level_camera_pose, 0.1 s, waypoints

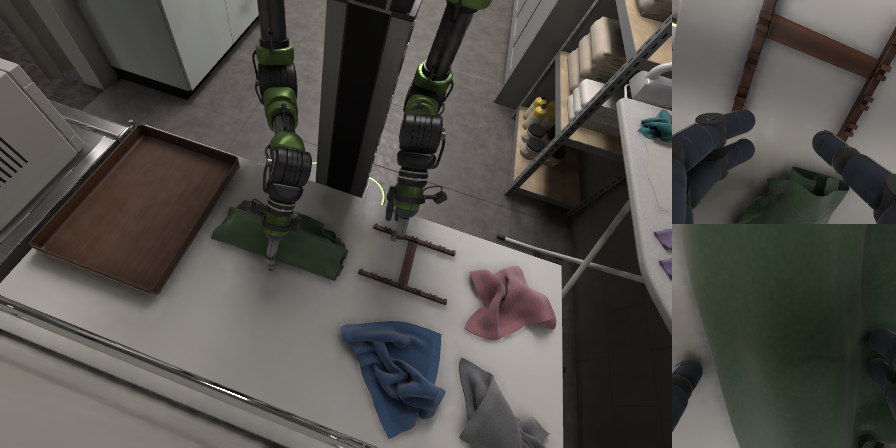R -67 759 361, 0 100 1, 32 -1 95, 116, tips 0 -67 145, 12 66 146, -12 66 147. L 203 675 376, -1 100 -9, -6 -9 -99, 40, tips 0 29 145, 12 -28 146, -12 -28 147. Base. Camera 1628, 8 87 48, 100 -9 0
R483690340500600501532499595116t500500500i500500500m500500500 L551669344499600491494491401040t500500500i500500500m500500500 B500500500

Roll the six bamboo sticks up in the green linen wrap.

R483690340501600500532499595116t500500501i500499500 L551669344499600491493491401040 B500501500
